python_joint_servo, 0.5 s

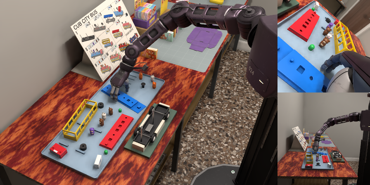R joints 65 62 -104 66 136 -26 -64, 507 -372 25, 0 0 -100, 83 56 0, 65, tips 13 1 104, 19 78 105, 5 79 105, -8 34 56, -18 33 51. Torso joints 706. Base. Camera 717 696 987, -20 -73 -66, -97 26 0
arm.servo_j([1.143, 1.081, -1.812, 1.154, 2.378, -0.452, -1.121])
arm.gripper.move(0.065)
arm.move_thumb(0.013, 0.001, 0.104)
arm.move_index(0.019, 0.078, 0.105)
arm.move_middle(0.005, 0.079, 0.105)
arm.move_ring(-0.008, 0.034, 0.056)
arm.move_little(-0.018, 0.033, 0.051)
torso.move(0.706)
base.move(0.000, 0.000, 0.000)

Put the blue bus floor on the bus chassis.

arm.servo_j([1.110, 1.066, -1.788, 1.128, 2.394, -0.450, -1.149])
arm.gripper.move(0.055)
arm.move_thumb(0.013, 0.007, 0.104)
arm.move_index(0.019, 0.074, 0.105)
arm.move_middle(0.005, 0.074, 0.105)
arm.move_ring(-0.008, 0.033, 0.055)
arm.move_little(-0.017, 0.032, 0.050)
